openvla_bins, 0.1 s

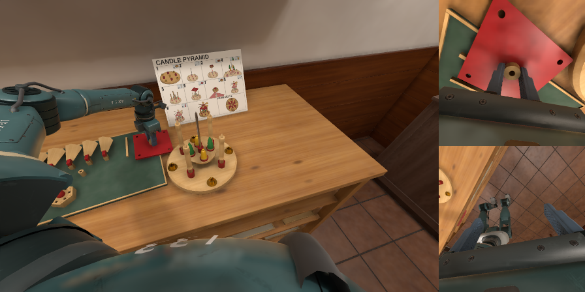R 402 -84 111, 0 70 72, 92 28 -27, 110. L -284 -22 748, -9 72 69, 70 54 -47, 25. Base. Head 23 46. Camera 556, 0 -70 -72

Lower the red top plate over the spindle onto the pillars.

128 128 128 128 128 128 255 128 123 123 128 128 128 38 128 128 128 128 128
